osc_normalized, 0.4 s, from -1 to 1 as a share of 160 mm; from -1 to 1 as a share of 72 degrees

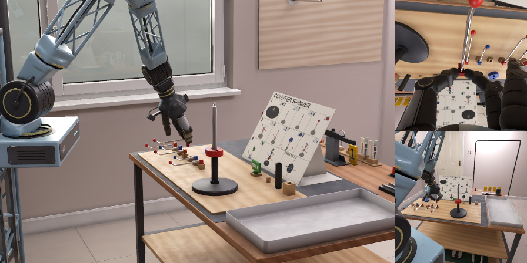R 546 321 153, 35 21 -91, -40 91 6, 8, tips 0 -16 176, 30 108 170, 0 15 177, -30 95 177. Base. Camera 564 -1870 702, 1 97 -24, 100 -1 -1

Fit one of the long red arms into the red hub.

[-0.021, -0.528, 0.223, -0.032, -0.004, -0.010, 1.00, 0.000, 0.000, 0.000, 0.000, 0.000, 0.000, 0.000, 0.000, 0.000, 0.000, 0.000, 0.000, 0.000, 0.000, 0.000]
